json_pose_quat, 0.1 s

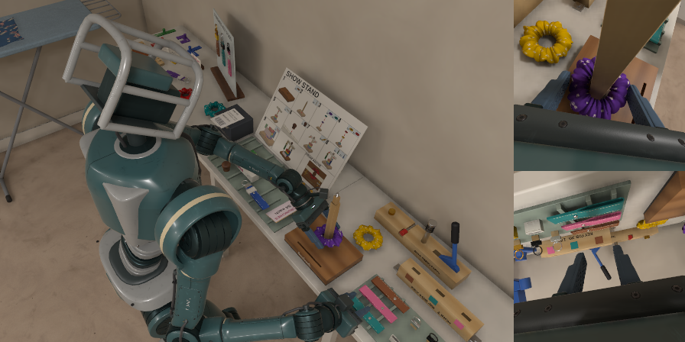R 356 -443 878, 86 -1 -51, 1 100 -1, 40. L 457 -219 844, 19 -72 -67, -97 -26 -1, 82. Base. Camera -159 -713 1932, 40 56 -72, 81 -58 -1
{"right": {"position": [0.356, -0.443, 0.878], "rotation": [0.497, 0.003, 0.868, -0.005], "gripper": 0.040}, "left": {"position": [0.457, -0.219, 0.844], "rotation": [0.247, 0.723, -0.558, 0.324], "gripper": 0.082}, "base": [0.000, 0.000, 0.000]}

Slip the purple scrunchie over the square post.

{"left": {"position": [0.457, -0.219, 0.832], "rotation": [0.247, 0.723, -0.558, 0.325], "gripper": 0.110}}
